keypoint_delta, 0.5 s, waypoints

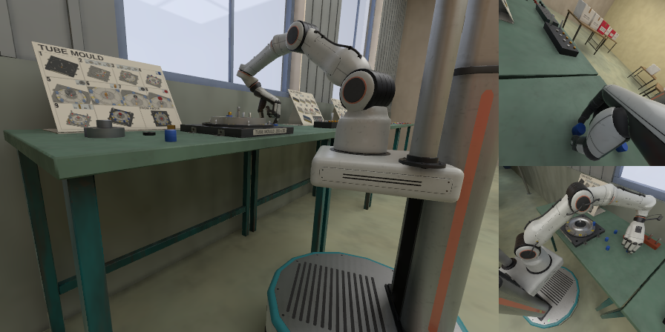R 112 42 1316, 0 100 1, 100 0 -9, 15, tips 21 40 176, 22 91 178, 9 62 105, -14 57 94, -30 55 85. Base. Camera 888, 1 21 98, 100 -3 0

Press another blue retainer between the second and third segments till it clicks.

R500500500514501498484501501t502521494i504477493m500500496r500501497l500501497 B500500500
